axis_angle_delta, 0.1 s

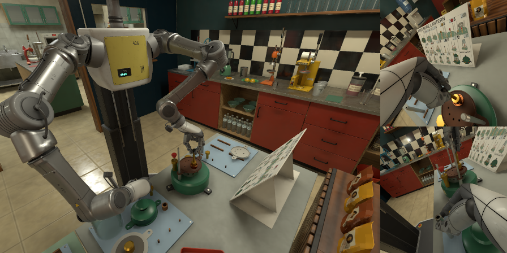R 432 -241 113, -76 26 -60, 37 93 -7, 5, tips 15 32 135, 18 58 136, 7 49 68, -11 47 60. L 547 0 206, 1 0 -100, -67 -74 -1, 4, tips 17 -39 133, 26 -56 134, 6 -61 134, -11 -46 60. Base. Camera 980 -506 700, -59 65 -48, 74 67 0

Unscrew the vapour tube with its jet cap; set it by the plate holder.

right position: 0.1 0.0 0.0; gripper: 0.0; thumb: -0.1 1.3 -0.3; index: 0.2 -1.2 -0.4; middle: 0.0 0.0 0.0; ring: 0.0 0.0 0.0
left position: 0.1 0.0 0.0; rotation: 0.73 0.67 0.12 0.1; gripper: 0.0; thumb: -0.4 -2.1 -0.8; index: -0.2 0.5 -0.1; middle: 0.0 1.3 -0.6; ring: 0.0 0.0 0.0
base: 0.0 0.0 0.0
